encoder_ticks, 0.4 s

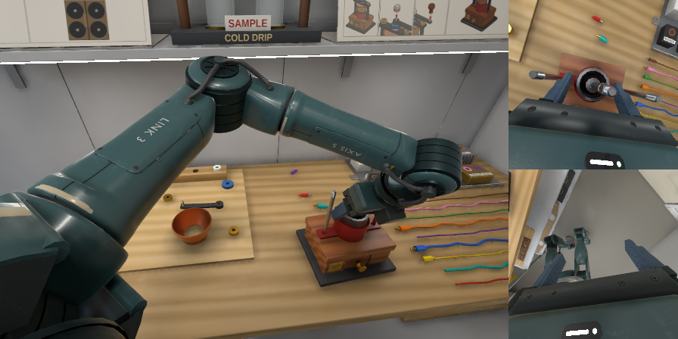R joints -3 116 35 124 -51 98 -134, 290 -298 1080, 0 0 -100, 0 -100 0, 110. L joints 102 14 -107 91 -103 92 124, 518 82 895, 34 36 -87, 73 -69 0, 74. Torso joints 314. Base. Head 35 35. Camera 102 50 1258, 67 46 -58, 57 -82 0
2012,3373,2443,3464,1473,3157,527,110,3208,2202,828,3084,874,3092,3457,74,314,0,0,2048,2442,2451

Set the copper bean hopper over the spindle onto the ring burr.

2013,3375,2444,3463,1475,3158,527,110,3243,2214,853,3171,916,3116,3503,74,313,0,0,2048,2441,2451
